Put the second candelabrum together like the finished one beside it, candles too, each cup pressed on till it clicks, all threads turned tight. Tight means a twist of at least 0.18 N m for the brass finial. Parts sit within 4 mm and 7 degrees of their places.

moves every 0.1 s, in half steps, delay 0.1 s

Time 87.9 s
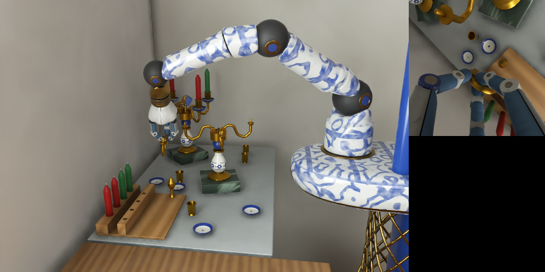C518 R468595545509589545482546413004t500482646i504503646m494504646e541521505

R532460530497580499500e470532540
R533460532496582500500m506495496e472528547
R533460532496580500500
R535462535498580501500
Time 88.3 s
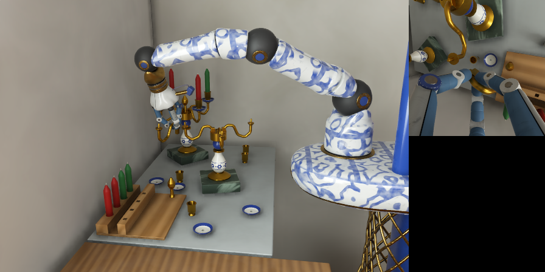C518 R475586551530590531437543435004t500482646i504503646m494504646e536525514

R537464536498580501500
R536464534498582501500
R537464536497582502500
R540466537498580504500
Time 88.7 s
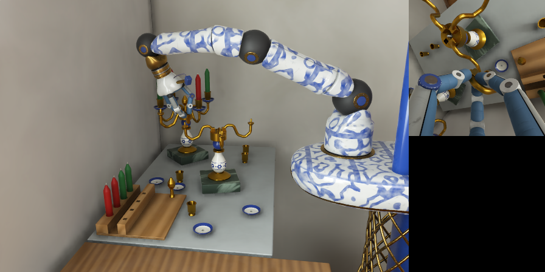C518 R483579557540591510411542480004t500482646i504503646m494504646e535525525

R543468538499580503500
R543470538501580502500
R543476538501580502500e522468522
R545478538499580503500e526464513
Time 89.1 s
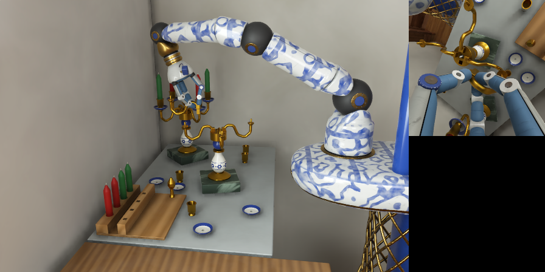C518 R492573564537592487414539532004t500482646i504503646m494504646e540518532

R548482539501580502500
R549488541501580502500
R548500539501580502500m505495497
R543506535503576501500
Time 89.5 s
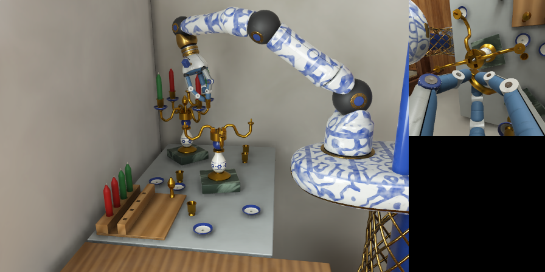C518 R501570572522593469445538575004t500482646i504503646m494504646e546509533

R528506523503548501500
hold
R500500500
hold
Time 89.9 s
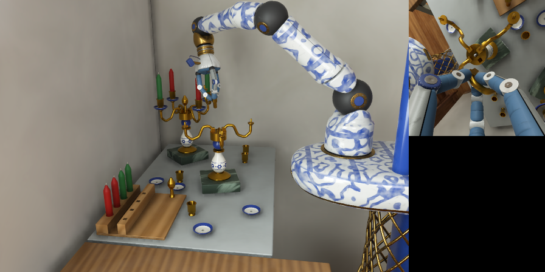C518 R506571575512593465469537588004t500482646i504503646m493504647e549507533

R504502502502504499500
R517524513502530499500e502498492
R530548524503554501500e503496489
R529560522503548501500
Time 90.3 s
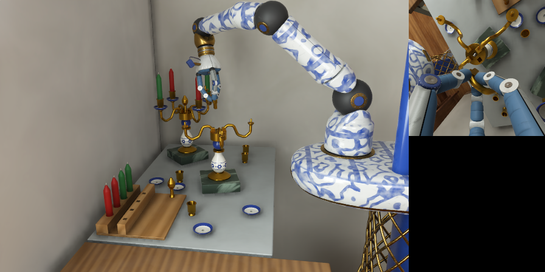C518 R508575577508593465481536591004t500482646i504503646m493504647e549506532

R516558512502530499500
R505536504
R501512502
R503500501501500502500
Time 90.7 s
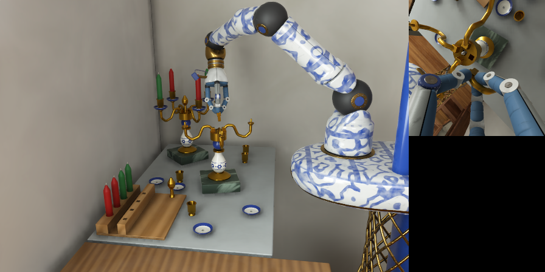C518 R511585579501593464499536593004t500482646i504503646m493504647e548507532

hold
hold
R492500482510498506500
R487502466519496512500
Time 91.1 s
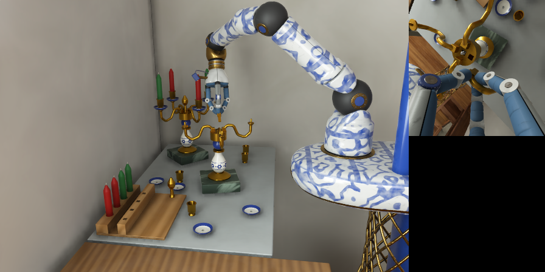C518 R511585579500594465499535594004t500482646i504503646m493504647e549506530

R491508461511498510500t500506497i495495496m506495496
R498514476497500502500
R498518489493500500500
R499518494496500500500
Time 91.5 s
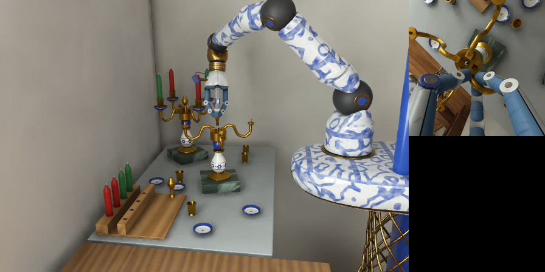C518 R509588573496595469496531595004t500483645i504503646m493504647e551504525

R502516496
R503516501
R501512502
R500504500500500500500
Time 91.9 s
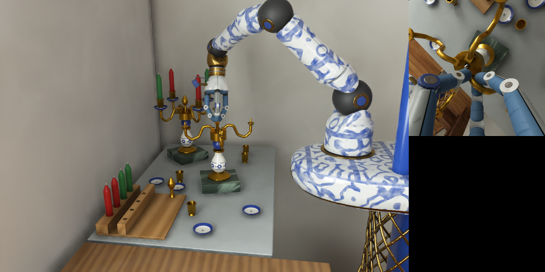C518 R509591572495595468496532595004t500483645i504503646m493504646e550505526

hold
hold
hold
hold
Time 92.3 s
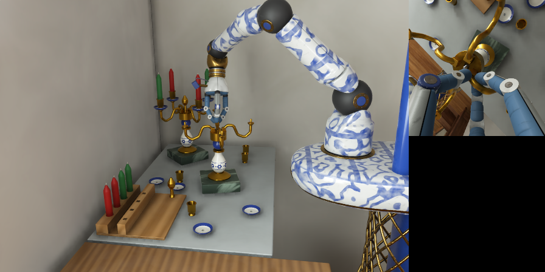C518 R509592572495595468496532595004t500483645i504503646m493504647e550505526

hold
hold
hold
hold
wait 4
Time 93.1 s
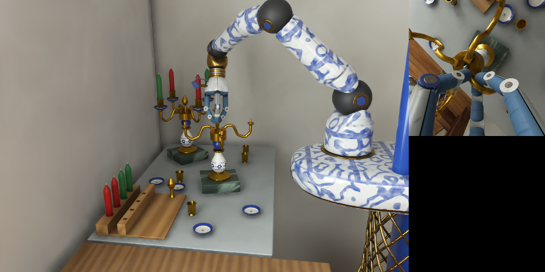C518 R509592572495595468496532595004t500483645i504503646m493504647e550505526

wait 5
R500506500
R500514500499500498500
R499518503
R499518503
R500512500
